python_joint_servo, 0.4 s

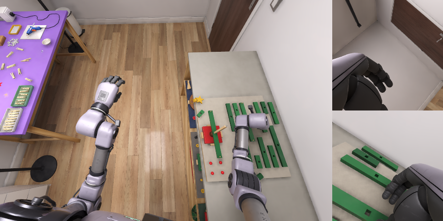R joints 23 11 55 -25 -61 81, 570 -465 76, 13 4 -99, 30 -95 0, 36, tips 15 22 124, 23 72 125, 5 72 125, -11 40 66, -27 38 59. L joints -14 9 135 0 -40 0, 478 295 345, 69 8 -72, -73 12 -68, 42, tips 15 -18 124, 23 -76 125, 5 -75 125, -13 -76 122, -34 -76 109. Torso joints 645. Base. Head 13 69. Camera 215 13 882, 35 8 -93, 23 -97 0
right.servo_j([0.408, 0.192, 0.961, -0.438, -1.057, 1.420])
right.gripper.move(0.036)
right.move_thumb(0.015, 0.022, 0.124)
right.move_index(0.023, 0.072, 0.125)
right.move_middle(0.005, 0.072, 0.125)
right.move_ring(-0.011, 0.040, 0.066)
right.move_little(-0.027, 0.038, 0.059)
left.servo_j([-0.248, 0.149, 2.350, -0.003, -0.704, 0.002])
left.gripper.move(0.042)
left.move_thumb(0.015, -0.018, 0.124)
left.move_index(0.023, -0.076, 0.125)
left.move_middle(0.005, -0.075, 0.125)
left.move_ring(-0.013, -0.076, 0.122)
left.move_little(-0.034, -0.076, 0.109)
torso.move(0.645)
base.move(0.000, 0.000, 0.000)
head.move(0.233, 1.200)

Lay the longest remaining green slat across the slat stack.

right.servo_j([0.413, 0.191, 0.937, -0.442, -1.045, 1.435])
right.gripper.move(0.035)
right.move_thumb(0.015, 0.021, 0.124)
right.move_middle(0.005, 0.073, 0.125)
left.servo_j([-0.248, 0.150, 2.351, -0.002, -0.704, 0.003])
left.move_index(0.023, -0.075, 0.125)
left.move_ring(-0.014, -0.076, 0.122)
